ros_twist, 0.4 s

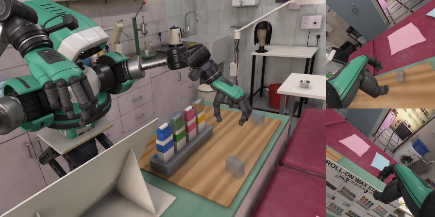R 523 -281 358, 1 0 -100, 100 -1 1, 38, tips 15 20 125, 24 73 125, 6 73 126, -10 41 66, -21 39 59. L 669 136 194, 0 1 -100, -97 -24 0, 52, tips 15 -13 124, 23 -80 125, 6 -80 125, -10 -40 66, -21 -39 60. Base. Camera 928 -510 546, -58 71 -40, 79 60 -9

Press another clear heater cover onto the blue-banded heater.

right_twist: {linear: {x: 0.000, y: 0.000, z: 0.000}, angular: {x: 0.00, y: 0.00, z: 0.00}}
right_gripper: {position: 0.038}
right_thumb: {thumb_x: 0.000, thumb_y: 0.000, thumb_z: 0.000}
right_index: {index_x: 0.000, index_y: 0.000, index_z: 0.000}
right_middle: {middle_x: 0.000, middle_y: 0.000, middle_z: 0.000}
right_ring: {ring_x: 0.000, ring_y: 0.000, ring_z: 0.000}
right_little: {little_x: 0.000, little_y: 0.000, little_z: 0.000}
left_twist: {linear: {x: 0.018, y: -0.018, z: -0.072}, angular: {x: -0.01, y: -0.02, z: 0.70}}
left_gripper: {position: 0.052}
left_thumb: {thumb_x: 0.000, thumb_y: 0.000, thumb_z: 0.000}
left_index: {index_x: 0.000, index_y: 0.000, index_z: 0.000}
left_middle: {middle_x: 0.000, middle_y: 0.000, middle_z: 0.000}
left_ring: {ring_x: 0.000, ring_y: 0.000, ring_z: 0.000}
left_little: {little_x: 0.000, little_y: 0.000, little_z: 0.000}
cmd_vel: {linear: {x: 0.000, y: 0.000}, angular: {z: 0.000}}
